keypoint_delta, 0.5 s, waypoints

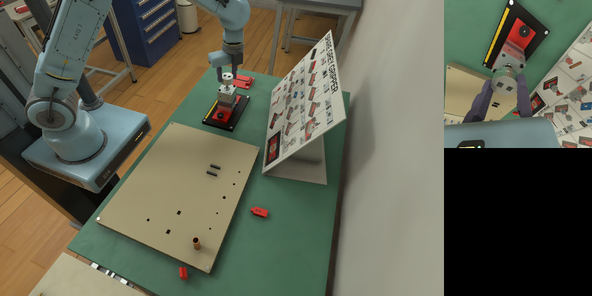R 28 472 713, 0 100 0, 92 0 39, 41. Base. Camera 602, -1 77 64, 100 2 0

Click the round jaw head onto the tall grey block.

R500516499509500504490500497 B500500500
